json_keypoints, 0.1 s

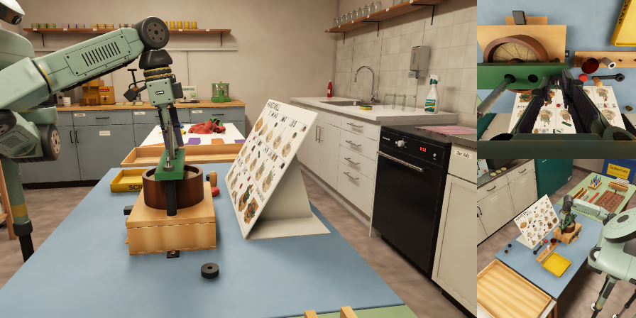R 595 -230 186, 15 -2 -99, 14 99 0, 20. Base. Camera 545 -1021 337, 25 94 -25, 96 -26 -1
{"arm": {"points": [576.8, -226.8, 304.2, 591.9, -249.3, 185.7, 597.5, -210.2, 185.5]}, "base": [0.0, 0.0, 0.000]}

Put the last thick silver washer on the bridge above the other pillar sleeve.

{"arm": {"points": [577.7, -226.3, 304.3, 590.9, -256.3, 185.8, 598.5, -203.2, 185.4]}}
